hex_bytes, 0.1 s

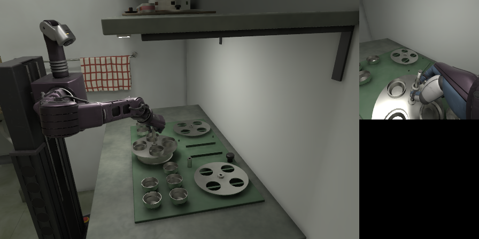R -114 437 915, -20 88 43, 92 2 40, 7, tips 14 24 104, 14 48 105, 5 38 53, -9 36 47, -19 36 43. Base. Camera 1424, -1 39 92, 100 3 0

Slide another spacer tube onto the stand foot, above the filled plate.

7CD7FE858800800800FFF800800800800800800800800800800800800800800800800800800
